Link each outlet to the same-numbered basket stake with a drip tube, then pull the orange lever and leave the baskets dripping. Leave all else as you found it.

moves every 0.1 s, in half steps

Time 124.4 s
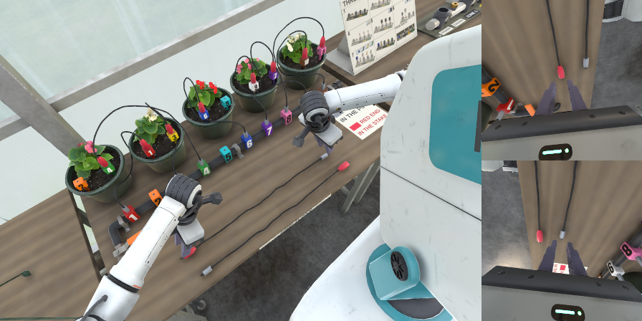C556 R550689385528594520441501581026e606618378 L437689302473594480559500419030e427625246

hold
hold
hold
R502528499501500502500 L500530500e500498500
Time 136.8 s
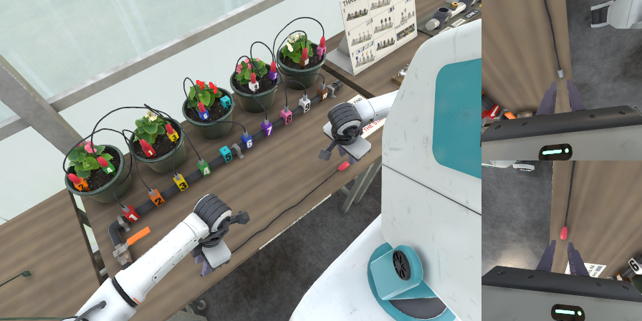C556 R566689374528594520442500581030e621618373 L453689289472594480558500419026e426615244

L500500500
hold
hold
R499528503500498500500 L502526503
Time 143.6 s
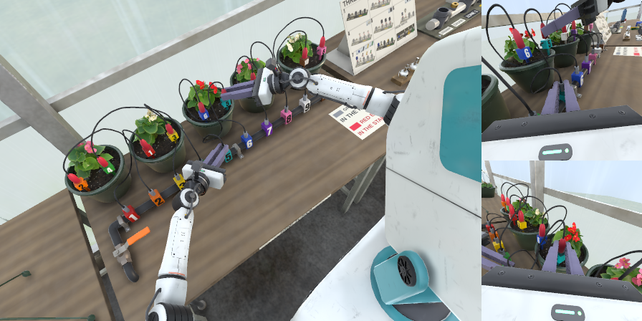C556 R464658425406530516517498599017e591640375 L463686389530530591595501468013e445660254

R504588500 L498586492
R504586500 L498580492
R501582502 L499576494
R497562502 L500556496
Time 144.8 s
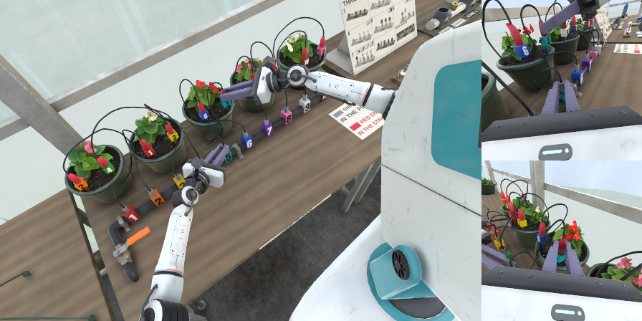C556 R464659425407534515516500599017e591638376 L463687390530534589595500468013e443657255

hold
hold
hold
hold
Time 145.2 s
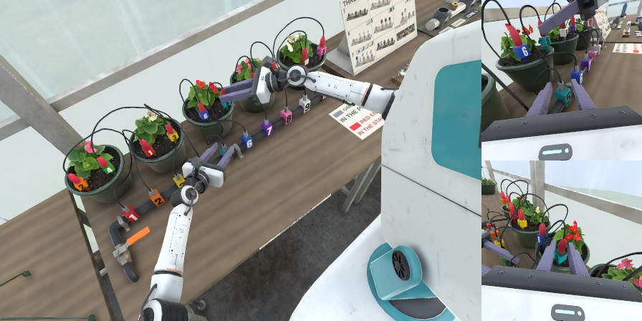C556 R463658425407534515516500599030e590637376 L463686390531534589594500467050e443657255

hold
R504500500 L498500497
R520494498 L493496481
R535490493 L490490467
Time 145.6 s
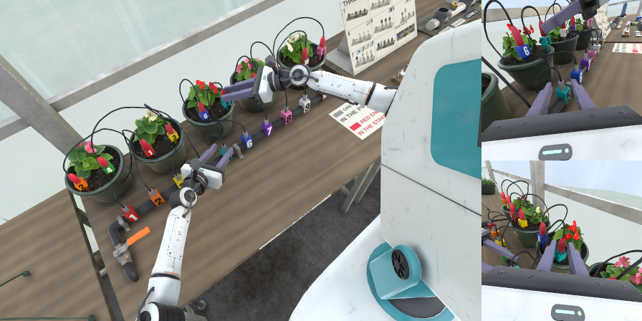C556 R466657425407534515516500599030e592637376 L462686387531535589594500467050e442657253

R537486492 L496484458497504506500
R531484494 L501482453491508512500
R527482491 L495482447485512518500
R530482487 L487482443481518523500
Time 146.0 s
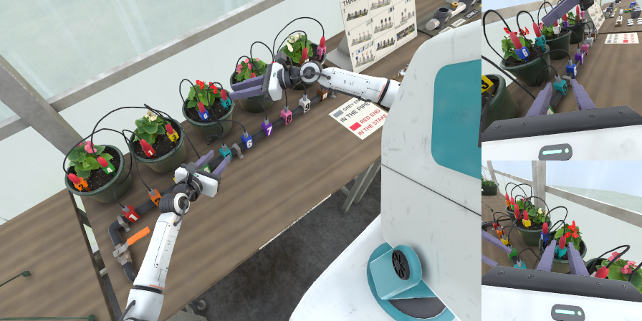C556 R473654423407534515516499599030e601635376 L461682376532545583592508460050e434650246

R531480486 L480484442480520525500
R530480485 L474486443478520526500
R528482484 L468488445478520526500
R529484483 L464488447478518526500
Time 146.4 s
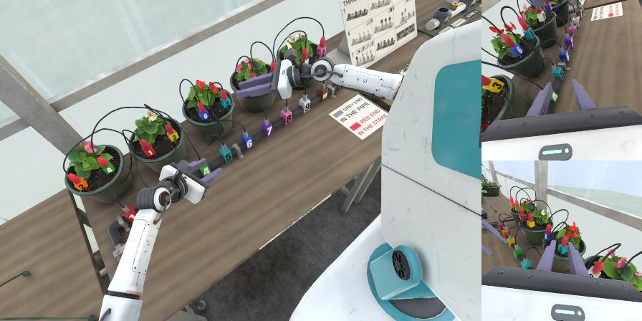C556 R480650419407534515516499599030e609632375 L454679364532564570582518446050e429639242

R528484481 L463490448478518526500
R527482479 L458490448478518526500
R527484479 L455492447480520525500
R529486478 L455494447480520525500
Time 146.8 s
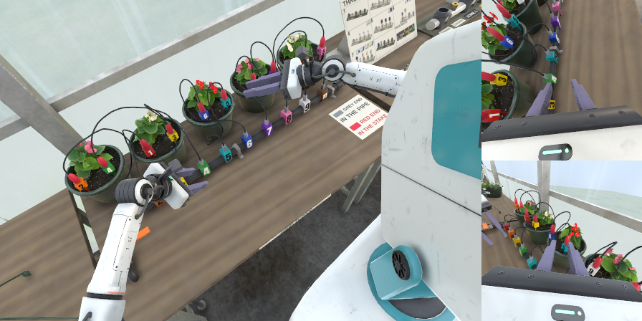C556 R487646415407534515516499599030e616629374 L445677352527579555569524431050e427631240

R528486477 L454494448478518526500
R528486477 L453494451478518526500
R528488477 L451496452478518526500
R527490475 L448496451478518526500e499466505
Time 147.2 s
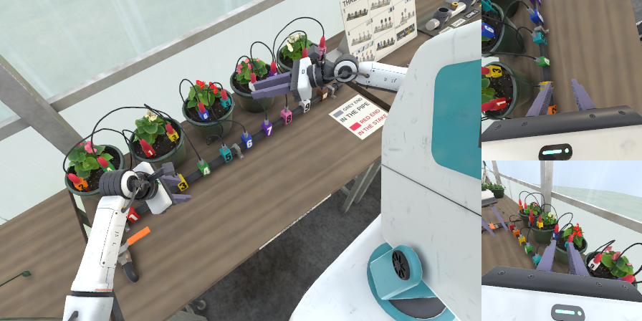C556 R493643410407534515516499599030e624627371 L434675341516591538553525419050e426624240

R526492473 L448496451478518526500e498464501
R526494473 L448498451478518526500
R527496475 L447502452478518526500
R527496475 L448502454478518526500
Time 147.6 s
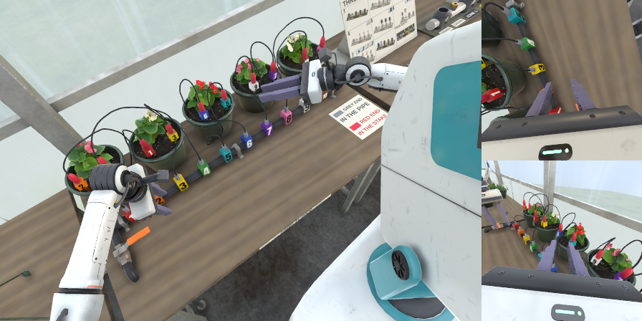C556 R498642405407534515516500599030e631625368 L424675332503597524538521410050e425617241

R528504472 L447504452478518526500
R528508472 L446504455481518527500
R524514474 L448510454481518527500
R521518476 L448514454478518526500
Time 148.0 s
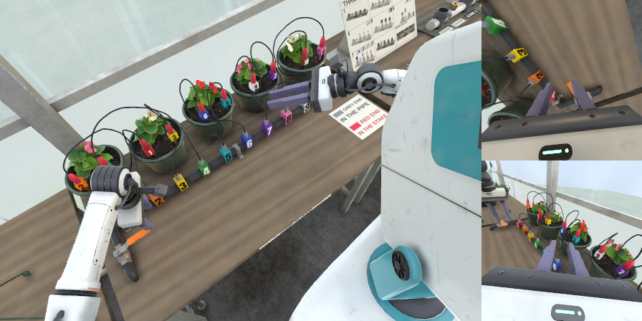C556 R505644398407534515516499599030e638623364 L411677320483598508520512403050e425614240

R518524480 L450520458478516526500
R517526485 L457524462482516524500
R511524491 L469524471485514518500
R506516494 L480526482489508513500
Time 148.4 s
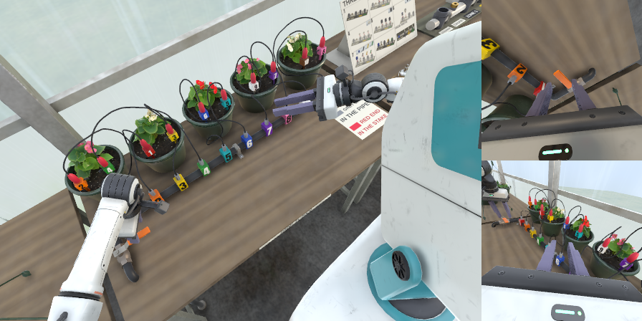C556 R508649395407534515516500599030e642622361 L402682313468595499508501400050e425615238

R502510496 L492534493495504507500
L499542498
L500538500
L500532500
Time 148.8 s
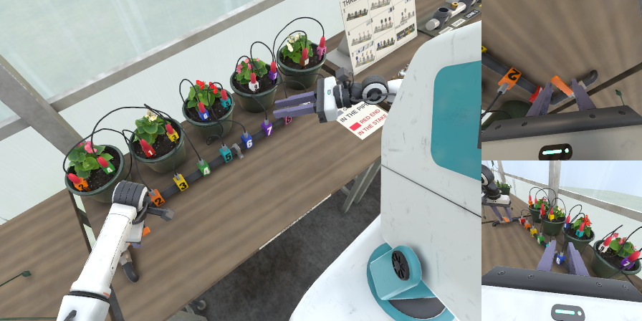C556 R508650395407534515516500599030e642622361 L401689312466594498507500400050e425618239

L501518502
hold
hold
L506498490500504500500
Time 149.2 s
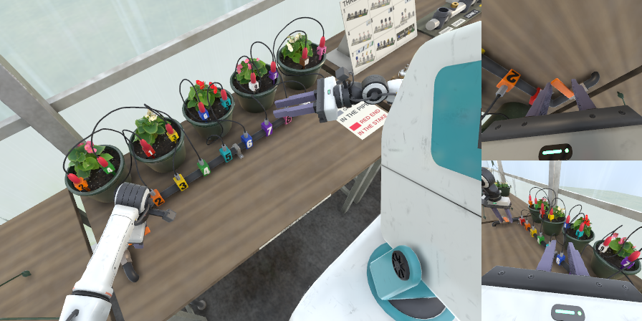C556 R508650395407534515516500599030e642622361 L402691312466594498506500400050e425619239

L512500477500510500500
L516500463500516500500
L518500448497520499500
L512500437497522499500
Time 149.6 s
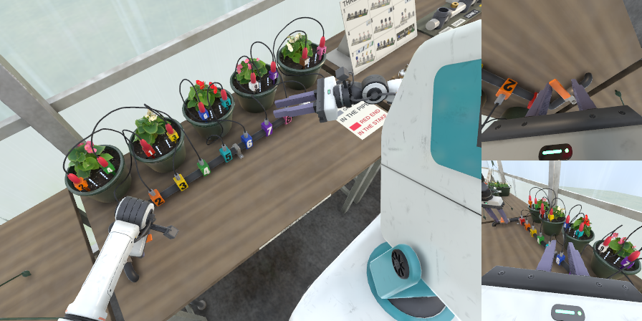C556 R508650395407534515516500599030e642622361 L405691306465594502495501400051e424618230

L502502436497522499500
L492504435497522499500
L484504437497522499500
L474502439497522499500
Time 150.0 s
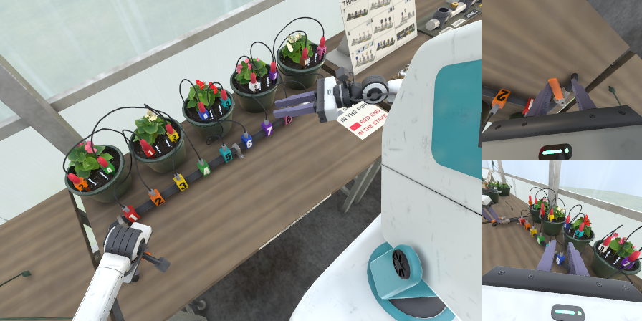C556 R508650395407534515516500599030e642622361 L405691294466594508478501403051e424618214

L467502443497522499500
L460502451498520501500
L456502456497516502500
L458502467497510502500
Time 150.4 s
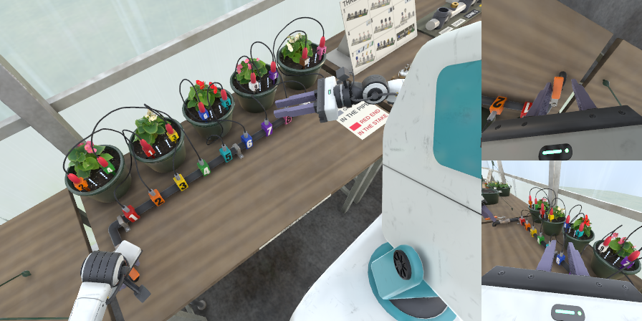C556 R508650395407534515516500599030e642622361 L399691285470594514459501409051e426618202

L463500476498504501500
L472500484499500503500
hold
hold
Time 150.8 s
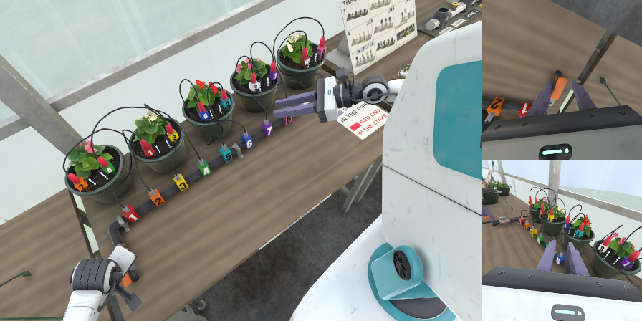C556 R508650395407534515516500599030e642622361 L397691283470594515457501410051e427618199

L493500500499490503500
L500496504499488503500
L500472504e495488512
L501444502e502478503
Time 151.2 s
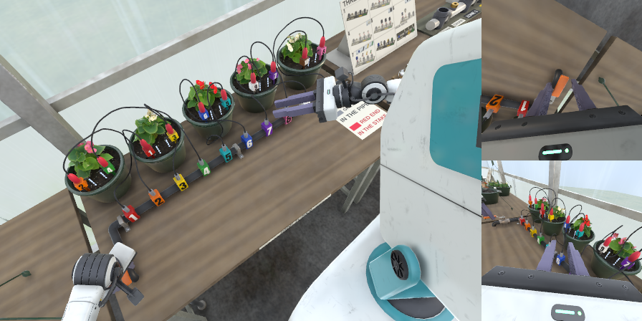C556 R508649395407534515516500599030e642621361 L397687284469594513461500408051e426617201

L503420494
L510410485500498500500
L516408479
L518412476
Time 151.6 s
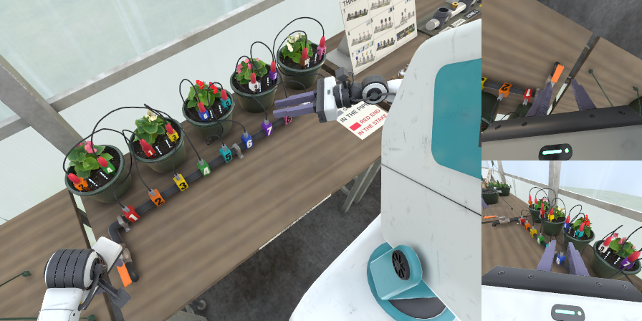C556 R508650395407534515516500599030e642621361 L399668280468594513462500408050e428612197

L519432477
L515454482
L506478490
L501494497
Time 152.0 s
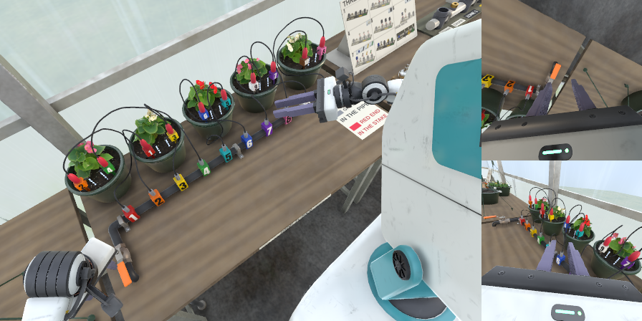C556 R508650395407534515516500599030e642621361 L402659277468594513462500408050e429611195

L500500500
hold
hold
hold
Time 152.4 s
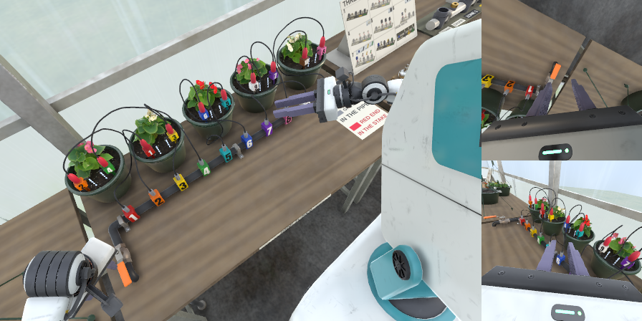C556 R508650395407534515516500599030e642621361 L402659277468594513462500408050e429610195

hold
hold
hold
hold
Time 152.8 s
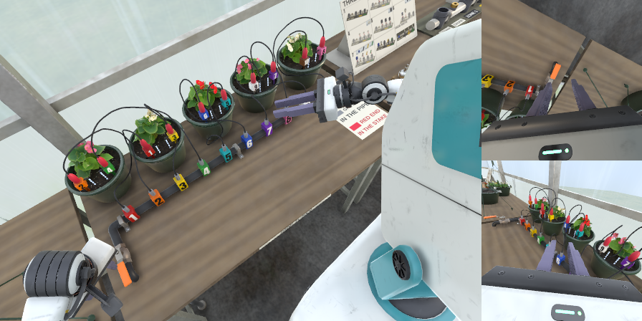C556 R508650395407534515516500599030e642621361 L402659277468594513462500408050e429610195

hold
hold
hold
hold
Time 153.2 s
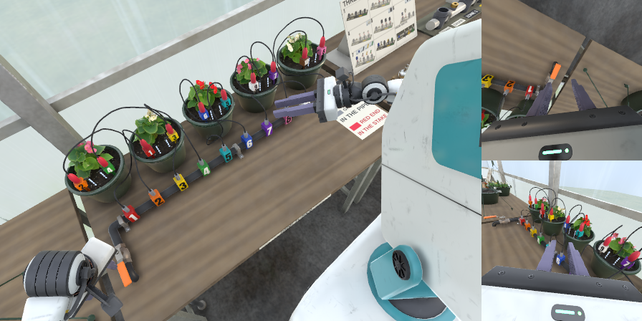C556 R508650395407534515516500599030e642621361 L402659277468594513462500408050e429610195

hold
hold
hold
hold
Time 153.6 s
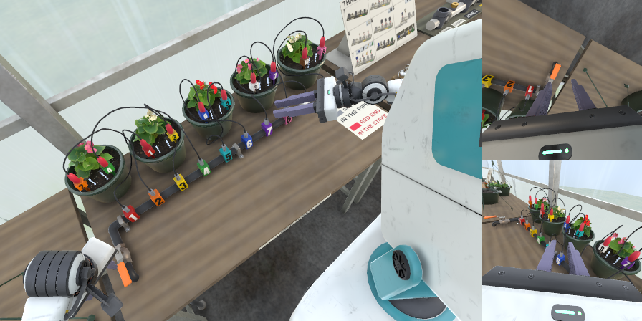C556 R508650395407534515516500599030e642621361 L402659277468594513462500408050e429610195

done
